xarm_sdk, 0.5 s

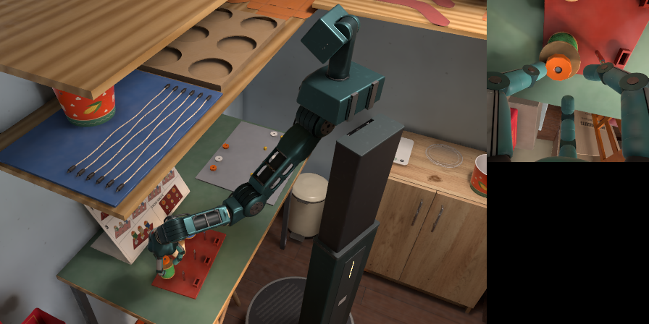R 217 532 987, 1 2 -100, -99 -17 -1, 49, tips 0 -37 153, 26 15 152, -27 15 152. Base. Camera -610 916 2223, 56 -50 -66, -66 -75 1
arm.set_servo_cartesian([217.4, 531.7, 986.8, -179.3, 0.9, -80.3])
arm.set_gripper_position(281)
arm.move_thumb(0.0, -37.3, 153.5)
arm.move_index(26.2, 15.1, 152.0)
arm.move_middle(-26.6, 15.3, 152.4)
base.move(0.0, 0.0, 0.0)

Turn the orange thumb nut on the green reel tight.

arm.set_servo_cartesian([258.7, 515.6, 984.0, -180.0, 0.2, -80.5])
arm.set_gripper_position(253)
arm.move_thumb(0.0, -29.9, 151.9)
arm.move_index(26.8, 15.9, 152.1)
arm.move_middle(-25.7, 15.2, 152.2)
